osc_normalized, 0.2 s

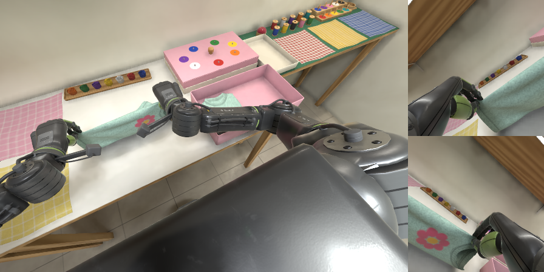R 486 -79 134, 50 1 -87, 87 0 50, 0, tips 15 45 121, 16 60 125, 3 58 125, -12 54 122, -28 55 109. L 487 206 132, 49 1 -87, -87 0 -49, 0, tips 14 -49 121, 26 -54 125, 4 -57 125, -12 -52 122, -28 -54 109. Base. Head -27 60. Camera 81 -30 569, 44 -23 -87, -46 -89 0

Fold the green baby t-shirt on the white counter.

[-0.084, 0.002, -0.078, 0.007, 0.009, 0.002, 1.00, 0.000, 0.000, 0.000, 0.000, 0.000, 0.000, 0.000, 0.000, 0.000, 0.000, 0.000, 0.000, 0.000, 0.000, 0.000, -0.081, 0.005, -0.078, 0.000, 0.000, 0.000, 1.00, 0.000, 0.000, 0.000, 0.000, 0.000, 0.000, 0.000, 0.000, 0.000, 0.000, 0.000, 0.000, 0.000, 0.000, 0.000, 0.000, 0.000, 0.000, 0.000, 0.000]
